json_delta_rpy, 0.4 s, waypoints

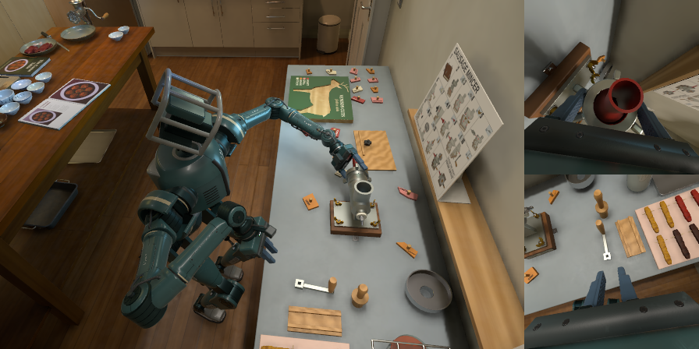R 407 -215 227, 49 7 -87, 14 -99 0, 23. L 593 276 139, 73 -65 -20, 34 9 94, 87. Base. Camera 598 -686 1118, -27 63 -73, 94 35 -5

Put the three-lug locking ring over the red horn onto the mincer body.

{"right": {"position": {"x": -0.5, "y": 0.8, "z": 0.5}, "rotation": {"roll": -0.1, "pitch": 0.0, "yaw": 0.0}}, "left": {"position": {"x": -0.5, "y": 3.7, "z": -0.9}, "rotation": {"roll": 0.4, "pitch": 0.2, "yaw": 0.4}, "grip": 0.98}, "base": {"forward": -0.2, "left": 0.2, "turn_left": 0.1}}
